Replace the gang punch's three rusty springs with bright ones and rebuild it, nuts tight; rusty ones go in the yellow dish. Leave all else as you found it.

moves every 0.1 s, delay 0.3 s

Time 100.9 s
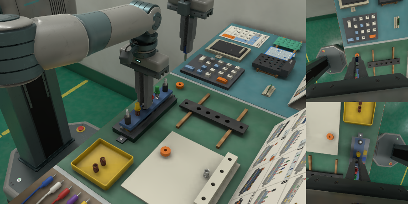C539 R493642419499600500420499560012e440559355 L527621464500600500580500440010e539541547

hold
R498499500
R498497500
hold
R498498500
R499500501 L498498500
R499502501
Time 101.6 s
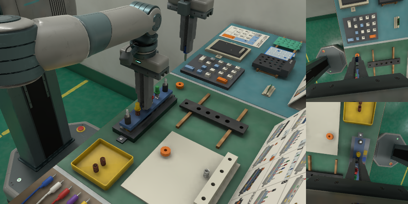C539 R493642419500600500420499560012e440559354 L527621464500600500580500440010e539541547

R499503500
hold
hold
R499500500
hold
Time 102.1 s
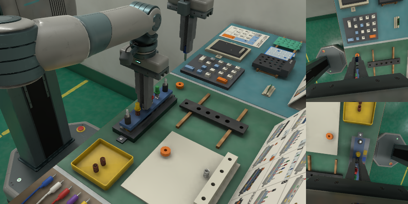C539 R493642419499600500420499560012e440559355 L527621464500600500580500440010e539541547

hold
R499499500500500500516
hold
hold
hold
R498496500
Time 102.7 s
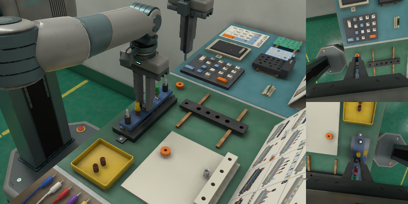C539 R493643419499600500420499560029e441559355 L526621464500600500580500440010e539541547

R498491500
R497482499 L497499498
R496471496e493481499 L494499494
R491467489 L488499485
R484470478 L480499474
R475480466 L473499463
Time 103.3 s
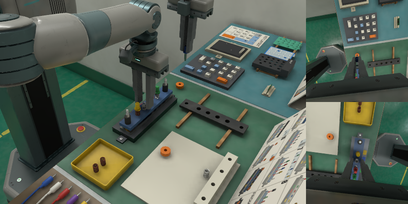C539 R493637418499600500420499560028e439556354 L526621463500600500580500440010e539541546

R467489455 L466499454e498490446
R462495448 L462498449
R460498446 L460498448
R459499445e440506468 L460498447
R459500445e438507471 L460499447
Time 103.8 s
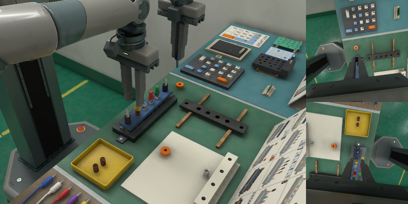C539 R483630406500600501420500560028e425552345 L516621449500600501580501440010e539538529

R459499446e437508474 L461500448
R459499446e436510477 L462501450
R461499448e438510481 L467505456
R463500451e443510486 L474513466
R469500460 L483518478
